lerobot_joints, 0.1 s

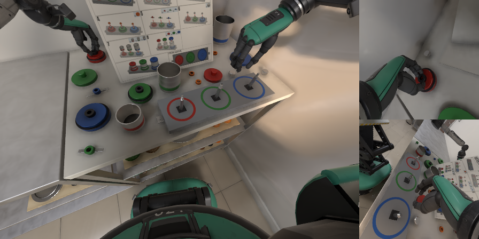R joints 131 69 -112 95 135 -81 -73, 488 -270 111, 0 0 -100, -10 99 0, 24, tips 15 28 124, 24 66 125, 7 66 125, -10 40 66, -21 39 60. L joints 93 38 -68 54 78 -59 -8, 746 279 36, 2 0 -100, -94 35 -1, 20, tips 15 -27 123, 23 -63 125, 6 -62 124, -10 -40 58, -21 -40 52. Torso joints 151. Base. Camera 182 -12 351, 49 -10 -87, -14 -99 4
{"right_j1.pos": 131.3, "right_j2.pos": 68.6, "right_j3.pos": -112.1, "right_j4.pos": 94.9, "right_j5.pos": 135.2, "right_j6.pos": -80.6, "right_j7.pos": -73.5, "right_grip.pos": 25, "right_thumb_x.pos": 14.8, "right_thumb_y.pos": 27.6, "right_thumb_z.pos": 124.1, "right_index_x.pos": 23.8, "right_index_y.pos": 66.0, "right_index_z.pos": 125.1, "right_middle_x.pos": 6.6, "right_middle_y.pos": 66.3, "right_middle_z.pos": 125.3, "right_ring_x.pos": -9.6, "right_ring_y.pos": 40.1, "right_ring_z.pos": 65.7, "right_little_x.pos": -21.3, "right_little_y.pos": 38.7, "right_little_z.pos": 59.7, "left_j1.pos": 92.8, "left_j2.pos": 37.6, "left_j3.pos": -67.6, "left_j4.pos": 54.1, "left_j5.pos": 77.7, "left_j6.pos": -59.1, "left_j7.pos": -7.7, "left_grip.pos": 21, "left_thumb_x.pos": 15.3, "left_thumb_y.pos": -27.2, "left_thumb_z.pos": 123.0, "left_index_x.pos": 22.9, "left_index_y.pos": -63.4, "left_index_z.pos": 124.8, "left_middle_x.pos": 5.5, "left_middle_y.pos": -61.5, "left_middle_z.pos": 123.5, "left_ring_x.pos": -10.1, "left_ring_y.pos": -40.1, "left_ring_z.pos": 57.8, "left_little_x.pos": -21.3, "left_little_y.pos": -40.2, "left_little_z.pos": 52.0, "t1.pos": 151.1, "forward.pos": 0.0, "left.pos": 0.0, "turn_left.pos": 0.0}

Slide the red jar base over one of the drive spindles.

{"right_j1.pos": 131.2, "right_j2.pos": 68.6, "right_j3.pos": -112.1, "right_j4.pos": 94.8, "right_j5.pos": 135.2, "right_j6.pos": -80.6, "right_j7.pos": -73.5, "right_grip.pos": 25, "right_thumb_x.pos": 14.8, "right_thumb_y.pos": 27.7, "right_thumb_z.pos": 124.1, "right_index_x.pos": 23.8, "right_index_y.pos": 66.1, "right_index_z.pos": 125.1, "right_middle_x.pos": 6.6, "right_middle_y.pos": 66.4, "right_middle_z.pos": 125.3, "right_ring_x.pos": -9.6, "right_ring_y.pos": 40.0, "right_ring_z.pos": 65.6, "right_little_x.pos": -21.2, "right_little_y.pos": 38.7, "right_little_z.pos": 59.8, "left_j1.pos": 92.9, "left_j2.pos": 37.4, "left_j3.pos": -67.6, "left_j4.pos": 53.8, "left_j5.pos": 77.7, "left_j6.pos": -59.2, "left_j7.pos": -7.8, "left_grip.pos": 5, "left_thumb_x.pos": 17.2, "left_thumb_y.pos": -45.0, "left_thumb_z.pos": 118.1, "left_index_x.pos": 22.0, "left_index_y.pos": -52.0, "left_index_z.pos": 121.9, "left_middle_x.pos": 5.7, "left_middle_y.pos": -53.3, "left_middle_z.pos": 121.7, "left_ring_x.pos": -10.3, "left_ring_y.pos": -41.5, "left_ring_z.pos": 56.3, "left_little_x.pos": -20.9, "left_little_y.pos": -40.5, "left_little_z.pos": 51.5, "t1.pos": 151.0, "forward.pos": 0.0, "left.pos": 0.0, "turn_left.pos": 0.0}
